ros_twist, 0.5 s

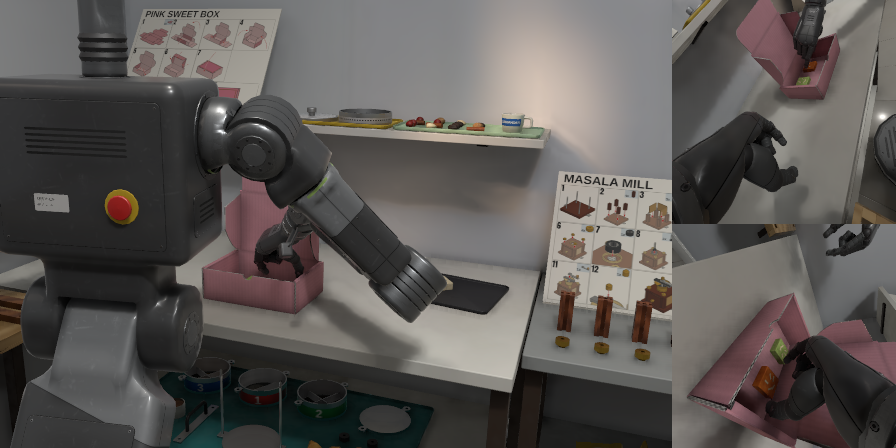R 427 -144 57, 48 -10 -87, 21 98 0, 44, tips 15 6 124, 15 86 125, 6 44 74, -10 41 65, -21 39 59. L 383 216 145, 0 0 -100, -60 80 0, 22, tips 15 -21 124, 15 -73 125, 6 -43 74, -10 -40 66, -21 -39 60. Base. Camera -905 -477 536, 95 15 -26, 16 -99 2

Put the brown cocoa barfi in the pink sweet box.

right_twist: {linear: {x: -0.102, y: -0.068, z: 0.077}, angular: {x: 0.13, y: 0.60, z: 0.00}}
right_gripper: {position: 0.044}
right_thumb: {thumb_x: 0.000, thumb_y: 0.000, thumb_z: 0.000}
right_index: {index_x: 0.000, index_y: 0.000, index_z: 0.000}
right_middle: {middle_x: 0.000, middle_y: 0.000, middle_z: 0.000}
right_ring: {ring_x: 0.000, ring_y: 0.000, ring_z: 0.000}
right_little: {little_x: 0.000, little_y: 0.000, little_z: 0.000}
left_twist: {linear: {x: 0.000, y: 0.000, z: 0.000}, angular: {x: 0.00, y: 0.00, z: 0.00}}
left_gripper: {position: 0.022}
left_thumb: {thumb_x: 0.000, thumb_y: 0.000, thumb_z: 0.000}
left_index: {index_x: 0.000, index_y: 0.000, index_z: 0.000}
left_middle: {middle_x: 0.000, middle_y: 0.000, middle_z: 0.000}
left_ring: {ring_x: 0.000, ring_y: 0.000, ring_z: 0.000}
left_little: {little_x: 0.000, little_y: 0.000, little_z: 0.000}
cmd_vel: {linear: {x: 0.000, y: 0.000}, angular: {z: 0.000}}
